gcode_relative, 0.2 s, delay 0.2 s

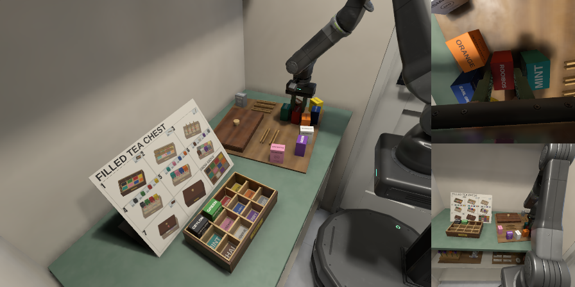R 485 -183 78, 0 0 -100, 99 -11 0, 33. Base. Camera 348 755 667, 41 -65 -64, -89 -45 -11

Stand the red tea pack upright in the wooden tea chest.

G91 G1 X0.0 Y0.0 Z18.8 A0.0 B0.0 C0.0 S1.0
